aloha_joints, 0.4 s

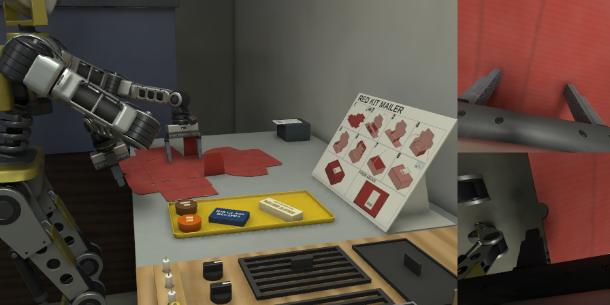R joints 56 7 -107 114 35 -92 20, 250 32 -9, 28 2 -96, 96 5 28, 0. L joints 56 34 -71 82 71 -77 -44, 486 144 17, 1 -20 -98, -100 -5 0, 100. Torso joints 419. Base. Camera 178 -1295 465, 30 91 -28, 95 -32 -1
[0.981, 0.593, -1.239, 1.425, 1.243, -1.336, -0.776, 0.91, 0.971, 0.129, -1.866, 1.990, 0.618, -1.610, 0.355, 0.00, 0.419, 0.000, 0.000, 0.000]

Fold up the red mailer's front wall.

[0.968, 0.586, -1.245, 1.413, 1.235, -1.316, -0.773, 0.91, 1.037, 0.134, -1.793, 2.041, 0.678, -1.670, 0.333, 0.00, 0.418, 0.000, 0.000, 0.000]
